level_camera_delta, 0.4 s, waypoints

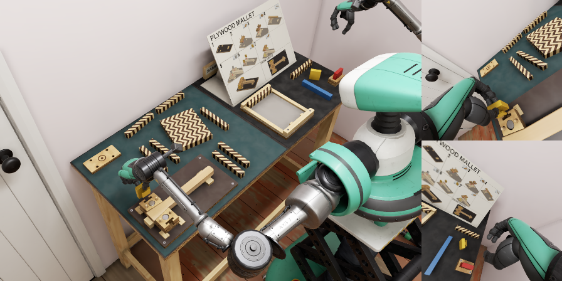R 493 859 1328, 0 100 0, -60 0 80, 25, tips 15 27 124, 23 67 125, 7 67 126, -10 40 66, -22 40 59. L -215 1006 711, 1 100 -1, 69 -2 -72, 9, tips 15 -33 124, 24 -56 126, 6 -58 125, -10 -43 56, -22 -42 51. Base. Camera 1116, 0 75 66, 100 0 0

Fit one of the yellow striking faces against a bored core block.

R500500500500500500499t500500500i500500500m500500500r500500500l500500500 L500504499504494502491t501487496i498509497m500506497r500500500l500500500 B500500500
